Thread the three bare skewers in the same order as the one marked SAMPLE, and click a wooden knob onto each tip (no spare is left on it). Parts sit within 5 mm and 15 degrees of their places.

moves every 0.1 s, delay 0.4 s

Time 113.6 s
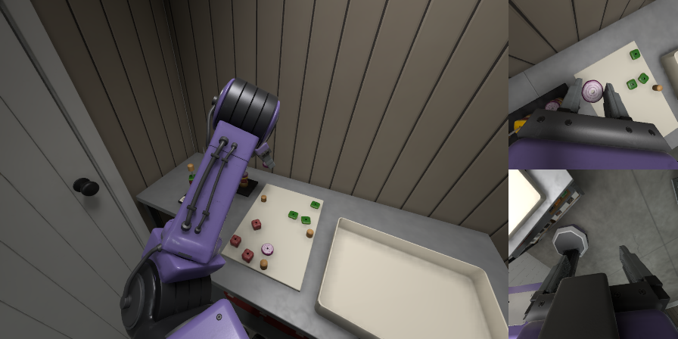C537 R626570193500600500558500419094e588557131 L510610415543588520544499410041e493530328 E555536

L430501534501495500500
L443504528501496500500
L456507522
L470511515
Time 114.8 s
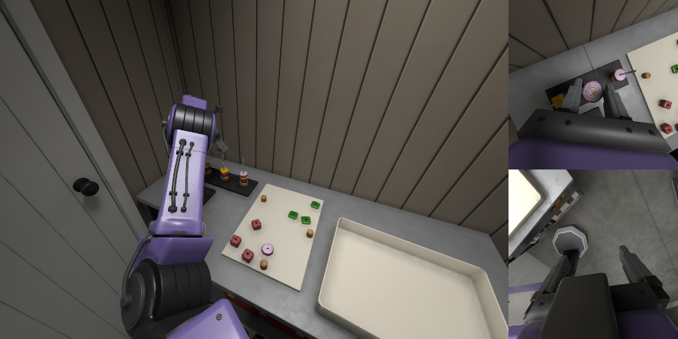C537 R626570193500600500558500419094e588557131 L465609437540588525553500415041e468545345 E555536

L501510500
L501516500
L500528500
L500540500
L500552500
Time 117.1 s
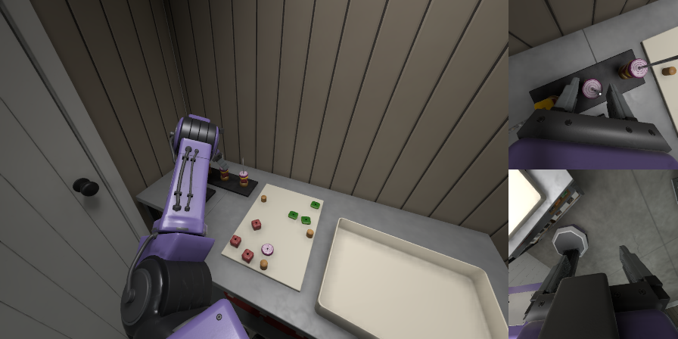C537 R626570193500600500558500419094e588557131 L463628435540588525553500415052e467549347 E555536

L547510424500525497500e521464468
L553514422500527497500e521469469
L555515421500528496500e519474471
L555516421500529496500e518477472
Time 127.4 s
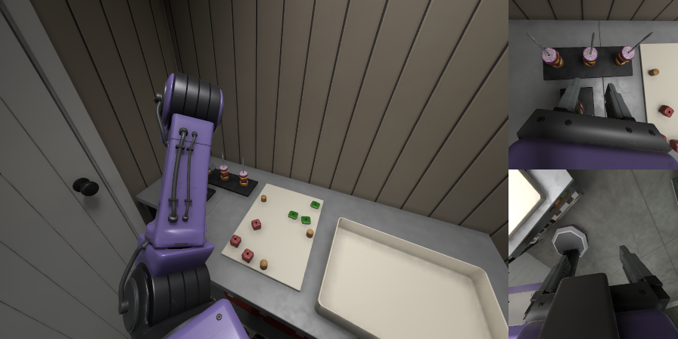C537 R626570193500600500558500419094e588557131 L458620412533586539575501434044e479526329 E555536

L563523433495521506500e535492467
L561523435496519505497e533494467
L554521443497516504500
L544521453498512503500
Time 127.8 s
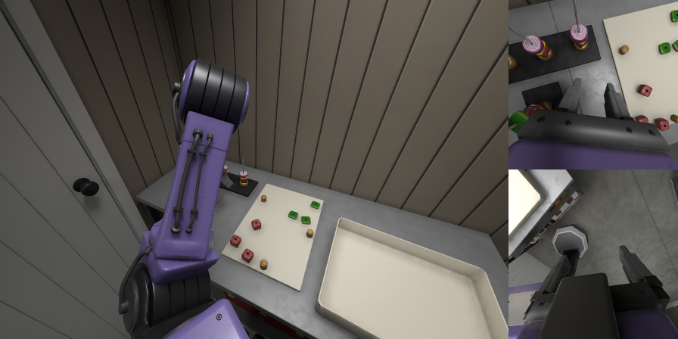C537 R626570193500600500558500419094e588557131 L478626392536589527559501419044e490522320 E555536

L532522466
L521524477
L512526487
L505526494499500500500e503510516
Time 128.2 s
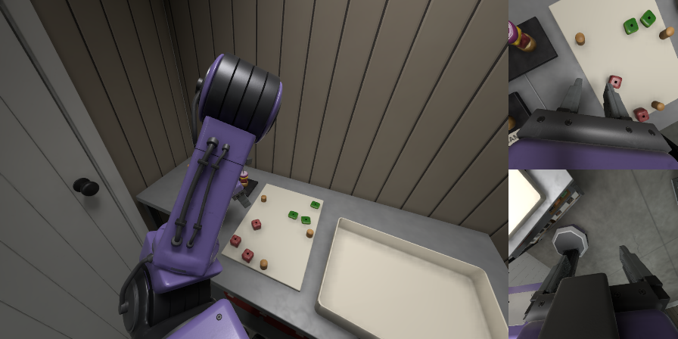C537 R626570193500600500558500419094e588557131 L496632374535592517542501409041e499520310 E555536

L502519498
hold
hold
L500501500
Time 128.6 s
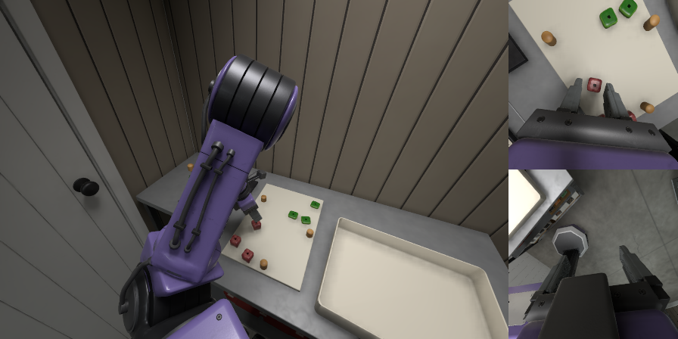C537 R626570193500600500558500419094e588557131 L503640367535593515538500408041e500522312 E555536

hold
hold
L500507500500502500500
L499513500500504500500
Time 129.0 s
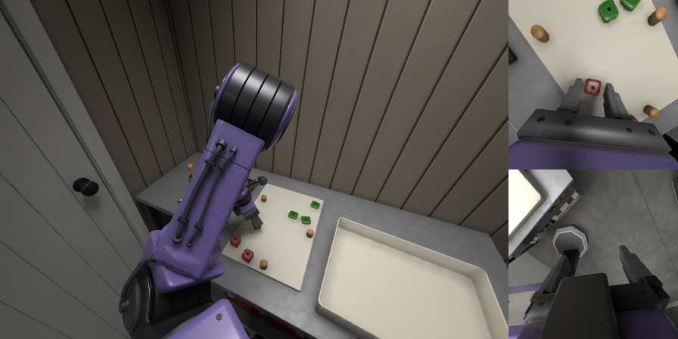C537 R626570193500600500558500419094e588557131 L503643366535593514538500408041e501523313 E555536

L499519499500504500500
L499520499500503500497
L500517500
L500512500500501500497
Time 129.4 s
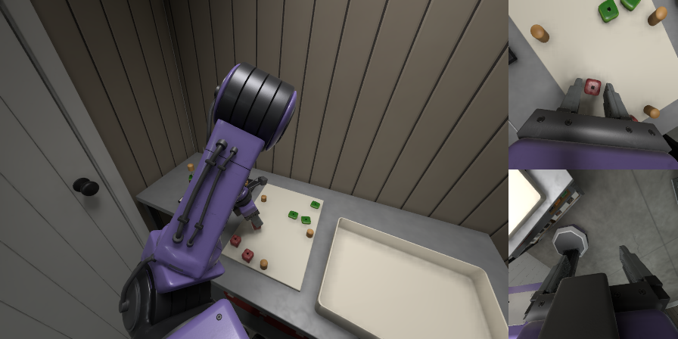C537 R626570193500600500558500419094e588557131 L503644366535593514538500407041e501524315 E555536

L500506500500500500497
L500503500
L500501500500500500497
hold
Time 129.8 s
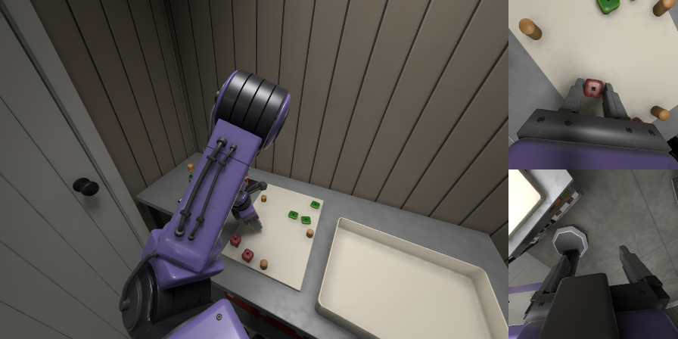C537 R626570193500600500558500419094e588557131 L503650366535593513535500406037e500527320 E555536

L500500500500500500497
hold
L500500500500500500497
hold
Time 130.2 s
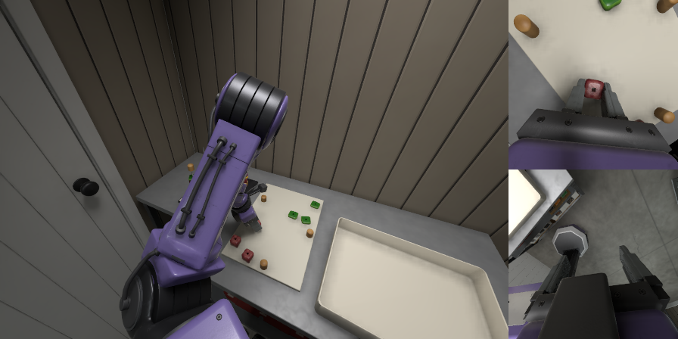C537 R626570193500600500558500419094e588557131 L503651366535593513535500406031e500527321 E555536

hold
L500488500500500500497
L499475502e503488480
L498455511e503482469
L494441522e503483468
L491435538500499500500e499487477
L487435552e495493492
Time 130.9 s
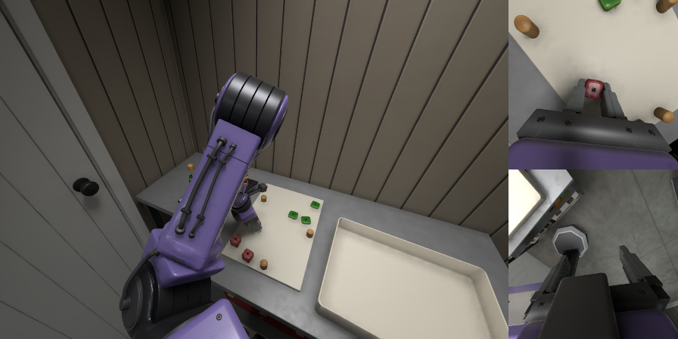C537 R626570193500600500558500419094e588557131 L503649366535593513535500406030e500526318 E555536

L484438562500498500500e491498506
L483440568e487502516
L482443570500498500500e484506525
L482447573
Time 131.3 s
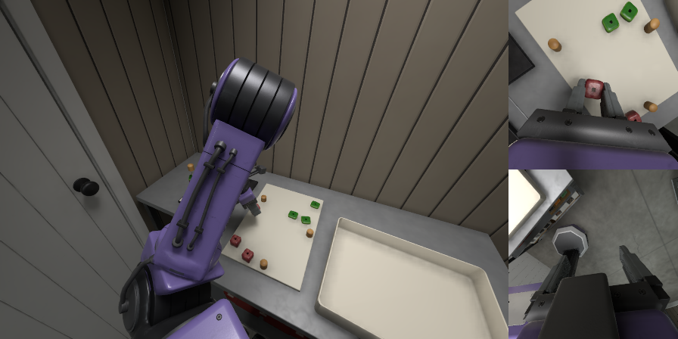C537 R626570193500600500558500419094e588557131 L501630376535593513535500406030e500521311 E555536

L481456576500498500500
L481466578
L481481572501498500500
L484494562
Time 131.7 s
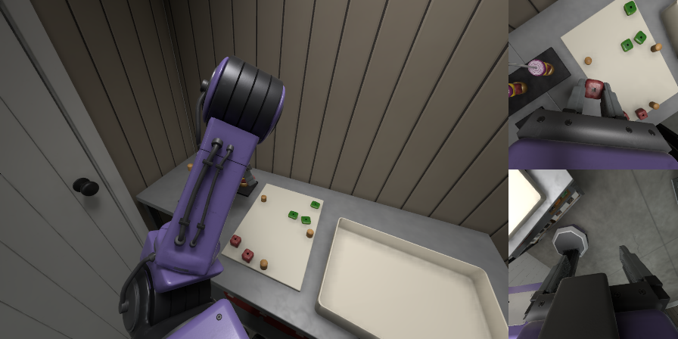C537 R626570193500600500558500419094e588557131 L496613396535593513537500407030e496523317 E555536

L489507544e486530533
L494513528501499500500
L498513514
hold
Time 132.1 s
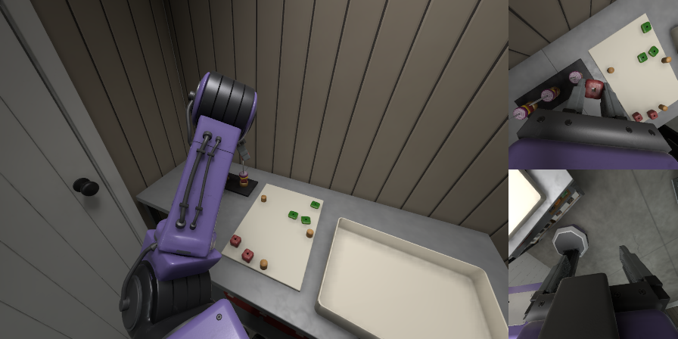C537 R626570193500600500558500419094e589557131 L490605418535593513538499407030e487530331 E555536

hold
hold
hold
L501502500
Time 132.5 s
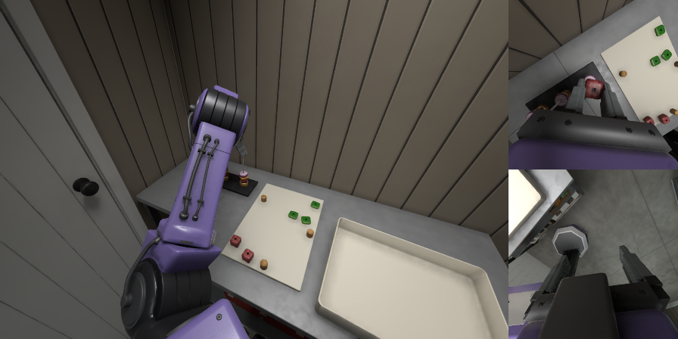C537 R626570193500600500558500419094e588557131 L488608425534593514539500408030e485536337 E555536

L502505501
L502510501
L501516500
L500526500
L499536500
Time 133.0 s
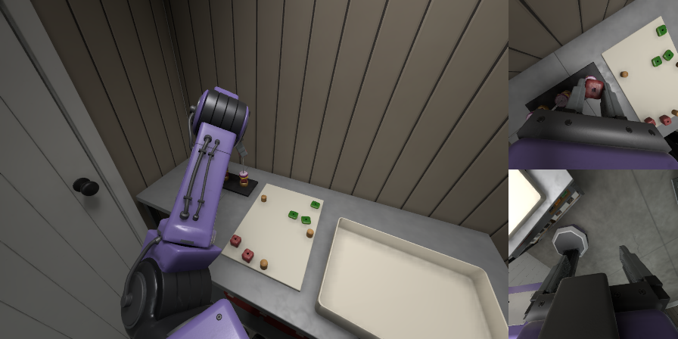C537 R626570193500600500558500419094e588557131 L488609425534593514539500408030e485537337 E555536

L499546500
L500551500
L500545500
L500534500e504515508
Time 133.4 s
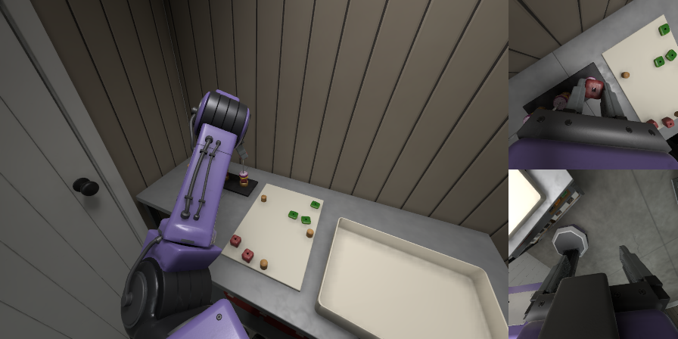C537 R626570193500600500558500419094e588557131 L489614425534593514539500408030e485539339 E555536

L500520500
L500510499500500500512
hold
hold
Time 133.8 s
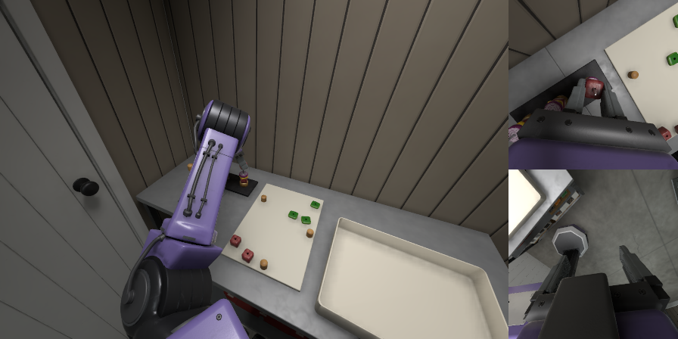C537 R626570193500600500558500419094e589557131 L489628425535593514539500408030e486544342 E555536

hold
hold
hold
L498489500
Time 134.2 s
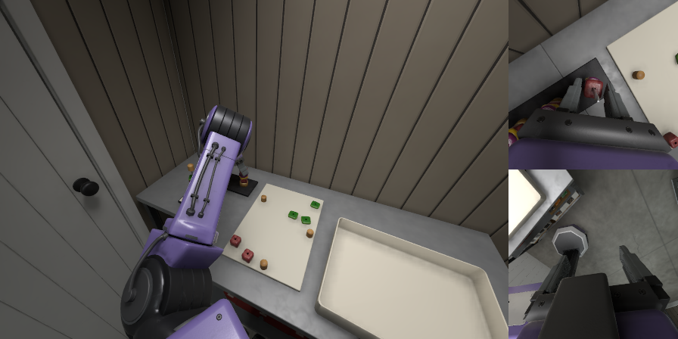C537 R626570193500600500558500419094e588557131 L488632425535593514539500408042e486545343 E555536

L494480497
L482474489
L470476477501502500500
L470484459501508497500
L479492442502515495500e488464474
L496501428502522492500e490464471
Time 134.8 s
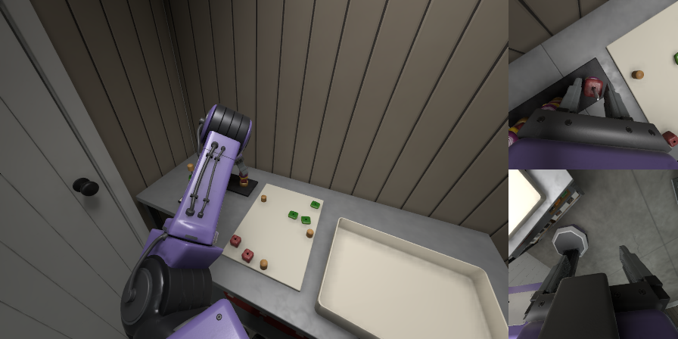C537 R626570193500600500558500419094e588557131 L488629425535593514539500408042e486543341 E555536

L511506420502526490500e491467470
L519510415501529488500e489471473
L522511413500530488500
L521512413499531487500
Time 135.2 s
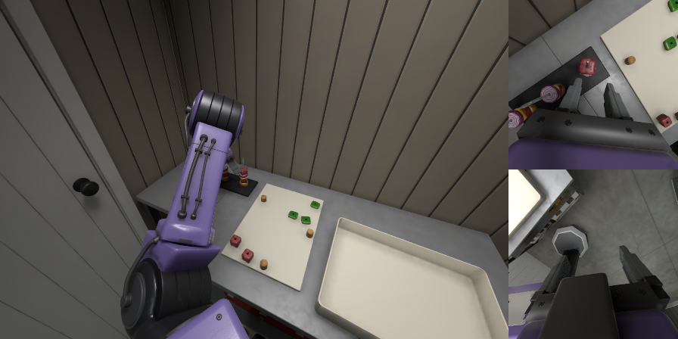C537 R626570193500600500558500419094e589557131 L480624413538591513531500405042e482532334 E555536

L521511413498532487500e490485483
L521512412497532487500e501491487
L521511412497532488500e507494490
L521511413496530489500e508495492
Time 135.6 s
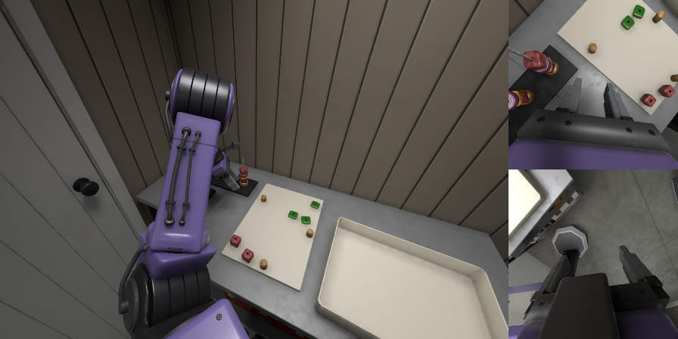C537 R626570193500600500558500419094e588557131 L485626388551586502503501400042e478524326 E555536

L519511415495528490500e506496493
L516511425495522492500e505498495
L513513439496516494500e505500498
L509516457498510496500
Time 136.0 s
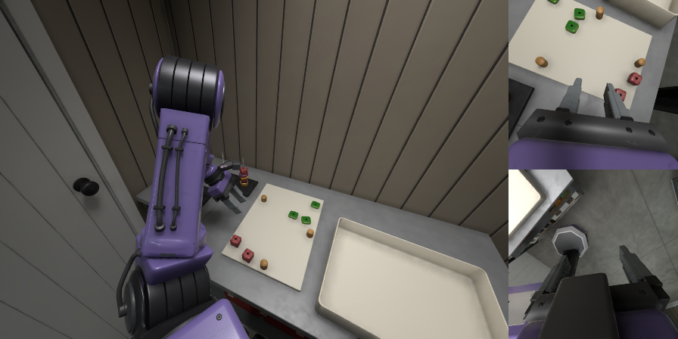C537 R626570193500600500558500419094e588557131 L492630359559578480467501406042e479521322 E555536

L507520471
L504524484
L502525492
L500519497
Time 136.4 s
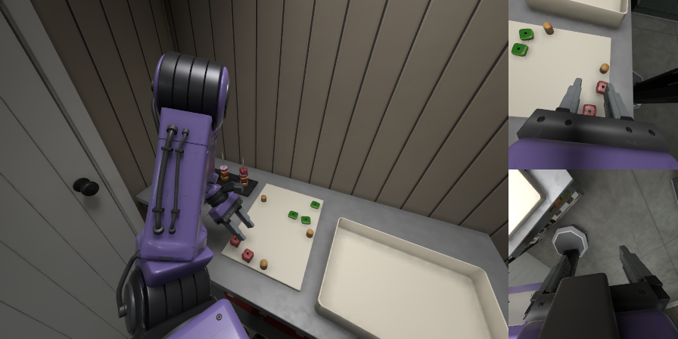C537 R626570193500600500558500419094e589557131 L496633340559573466450500413042e480520321 E555536

hold
hold
hold
hold
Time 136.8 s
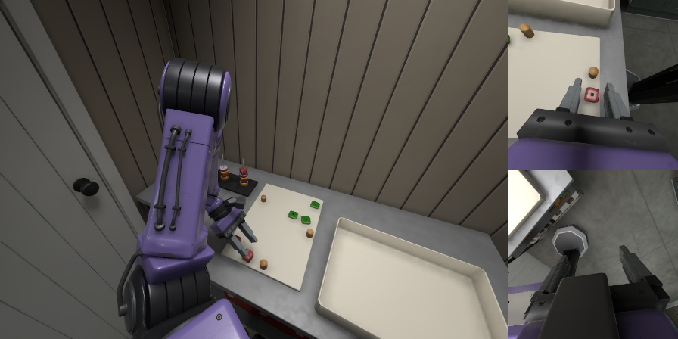C537 R626570193500600500558500419094e588557131 L498641335559572463447500415042e480524326 E555536

hold
L500507500500502500500
L499513499499504500500
L499519499
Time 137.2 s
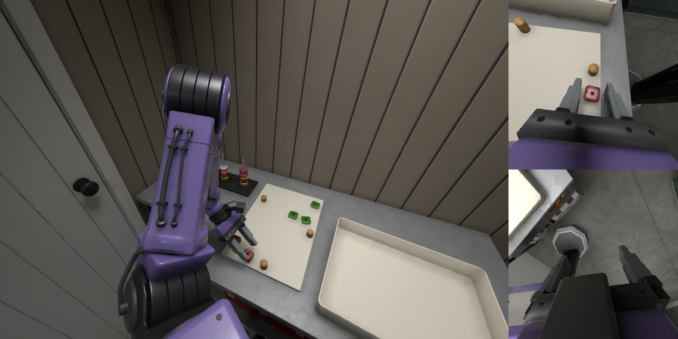C537 R626570193500600500558500419094e588557131 L497642335559572464447501415042e480525327 E555536

L499520500500503500497
L500517500e502513513
L500512500500500500497
L500507499500500500500
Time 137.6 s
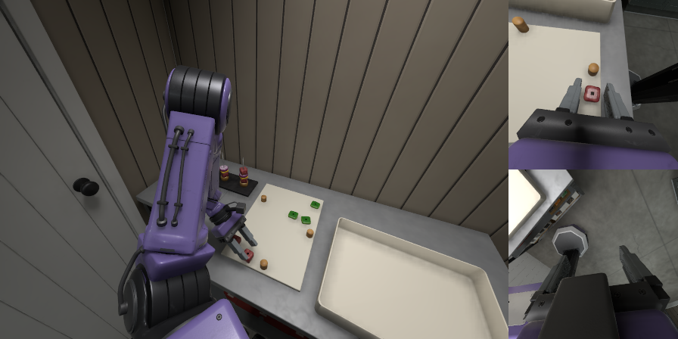C537 R626570193500600500558500419094e588557131 L497644334558572462445500416042e480527330 E555536

L500503500500500500497
hold
L500500500500500500497
hold
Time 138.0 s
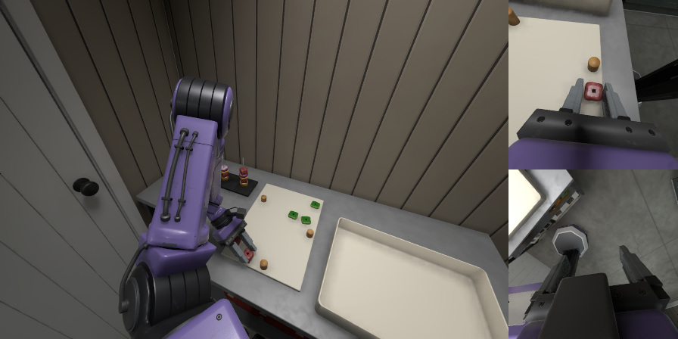C537 R626570193500600500558500419094e589557131 L497649334558572461444500417037e480530333 E555536

L500500500500500500497
hold
hold
L500500500500500500497
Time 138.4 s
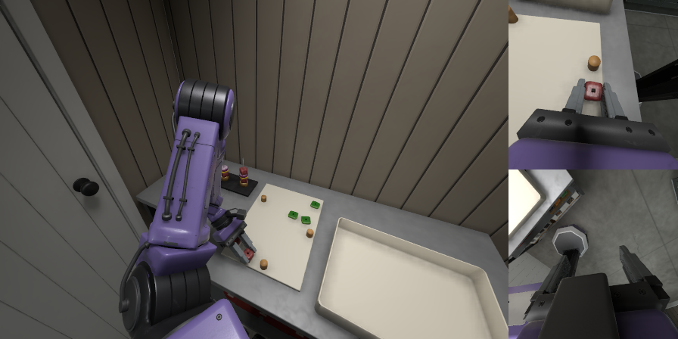C537 R626570193500600500558500419094e588557131 L497650334558572461444500417031e480531333 E555536

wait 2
L500488500
L499475502
L497459511500496500500
L493450524500492500500
L487450544500486500500e496479474
L482454562500480500500e498489485
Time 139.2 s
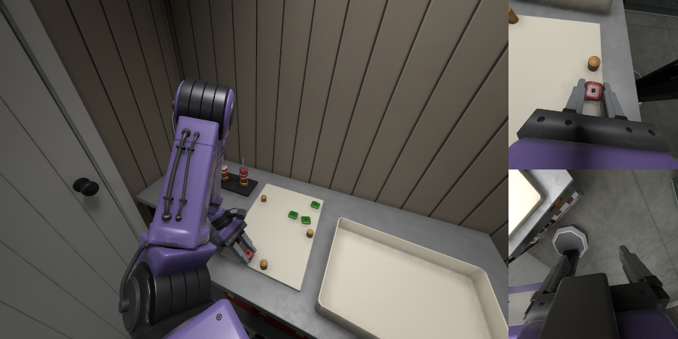C537 R626570193500600500558500419094e589557131 L497647334558572461444500417030e480529331 E555536

L478458575500476500500e495496495
L477461581500473500500e495501502
L476461583500472500500e493503506
L475461582500471500500e490504508
